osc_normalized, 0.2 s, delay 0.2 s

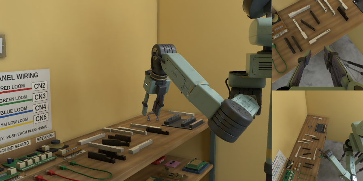R 582 56 191, 26 -33 -91, -77 -64 1, 40. Base. Camera 316 1278 440, 25 -96 -14, -97 -26 0

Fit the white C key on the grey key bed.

[0.130, -0.083, -0.210, -0.196, -0.042, -0.439, 0.34, 0.000, 0.000, 0.000]
